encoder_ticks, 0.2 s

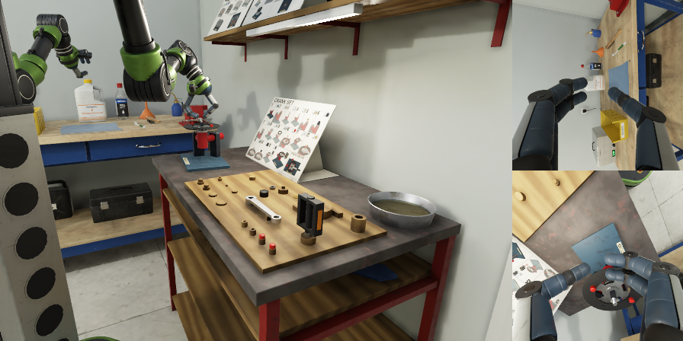R joints -17 17 94 -42 -107 -100, 560 -147 1057, 1 1 -100, -23 97 0, 18, tips 0 -18 129, 12 17 131, -12 17 131. L joints 20 8 124 0 -99 0, 610 414 1241, 90 33 -30, -29 -10 -95, 30, tips 0 24 145, 12 -23 146, -12 -23 146. Torso joints 802. Base. Camera -504 -705 1223, 91 29 -30, 31 -95 1
1854,2240,3116,1569,827,905,18,0,-18,129,12,17,131,-12,17,131,2275,2138,3457,2047,919,2046,30,0,24,145,12,-23,146,-12,-23,146,802,0,0,2048

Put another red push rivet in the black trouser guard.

1898,2137,3234,1562,803,899,18,0,-18,129,12,17,131,-12,17,131,2275,2138,3457,2046,918,2046,30,0,24,145,12,-23,146,-12,-23,146,802,0,0,2048
